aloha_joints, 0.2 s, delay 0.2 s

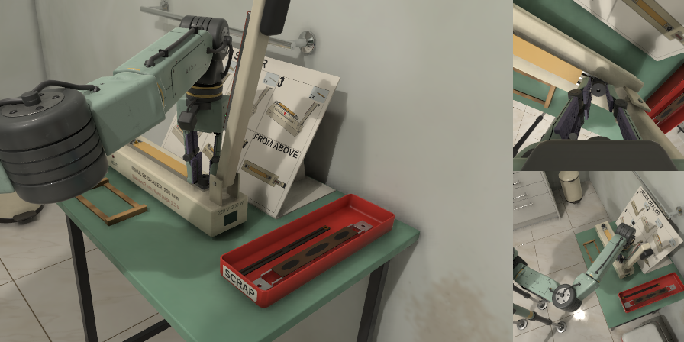R joints 81 99 -83 88 99 -97 3, 676 -323 97, 0 0 -100, 11 -99 0, 25. Torso joints 530. Base. Camera 11 -690 477, 83 33 -44, 39 -92 5
[1.408, 1.730, -1.443, 1.543, 1.730, -1.698, 0.048, 0.21, 0.530, 0.000, 0.000, 0.000]

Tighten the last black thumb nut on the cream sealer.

[1.413, 1.757, -1.472, 1.545, 1.755, -1.668, 0.899, 0.11, 0.531, 0.000, 0.000, 0.000]
